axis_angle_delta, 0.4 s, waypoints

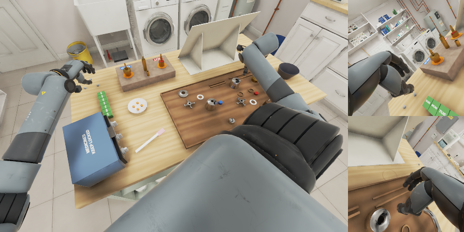R 333 -758 90, 1 0 -100, 32 -95 0, 47, tips 16 15 123, 26 78 125, 6 78 124, -13 40 66. L 744 -79 148, 33 -33 -88, -62 63 -47, 32, tips 17 -23 124, 26 -71 125, 6 -71 124, -15 -71 121. Base. Head -40 57. Camera 104 -46 589, 42 -36 -83, -65 -76 0

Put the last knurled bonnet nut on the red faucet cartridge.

right position: -4.9 -5.8 -2.7; rotation: -0.05 -0.06 -1.00 5.2; thumb: 0.0 0.0 0.0; index: 0.0 0.0 0.0; middle: 0.0 0.1 0.0; ring: 0.0 0.0 -0.1
left position: 0.0 0.0 -0.1; rotation: -0.46 -0.83 0.31 0.6; gripper: 3.2; thumb: 0.0 0.0 0.0; index: 0.0 0.0 0.0; middle: 0.0 0.1 0.0; ring: 0.0 0.0 0.0
base: 0.0 0.0 0.0
